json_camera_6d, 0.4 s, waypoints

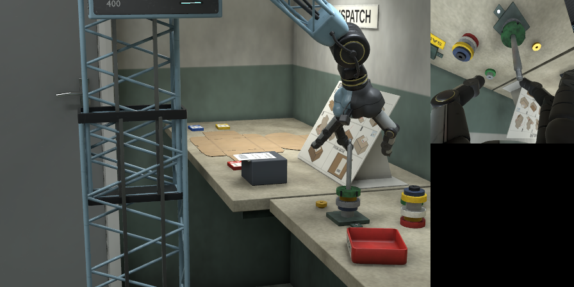R 370 5 1588, 27 81 52, -81 -10 58, 74, tips 0 -49 175, 30 122 159, 0 48 178, -30 121 160. Base. Camera 511, -1 -98 -20
{"arm": {"position": [0.370, 0.005, 1.588], "rotation": [-0.521, 0.578, -0.628, -0.810, -0.104, 0.578], "gripper": 0.074, "thumb": [0.000, -0.049, 0.175], "index": [0.030, 0.122, 0.159], "middle": [0.000, 0.048, 0.178], "ring": [-0.030, 0.121, 0.160]}, "base": [0.000, 0.000, 0.000]}

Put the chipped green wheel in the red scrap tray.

{"arm": {"position": [0.334, 0.030, 1.567], "rotation": [-0.547, 0.642, -0.537, -0.770, -0.135, 0.623], "gripper": 0.075, "thumb": [0.000, -0.050, 0.175], "index": [0.030, 0.126, 0.156], "middle": [0.000, 0.048, 0.178], "ring": [-0.030, 0.126, 0.156]}, "base": [0.000, 0.000, 0.000]}
